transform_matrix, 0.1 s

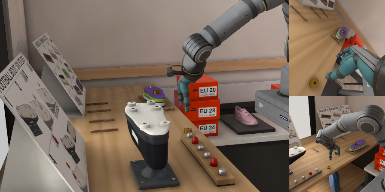R 466 37 71, 1 0 -100, -4 -100 0, 42, tips 12 2 104, 13 76 105, 5 37 62. Base. Camera 783 1210 396, -16 -96 -23, -98 17 -3
matrix: 0.999 -0.040 0.005 0.466 -0.040 -0.999 0.000 0.037 0.005 0.000 -1.000 0.071; gripper: 0.042; thumb: 0.012 0.002 0.104; index: 0.013 0.076 0.105; middle: 0.005 0.037 0.062
base: 0.000 0.000 0.000

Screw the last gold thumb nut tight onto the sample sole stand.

matrix: 0.997 0.073 0.006 0.461 0.073 -0.997 -0.001 0.080 0.005 0.001 -1.000 0.069; index: 0.013 0.077 0.105
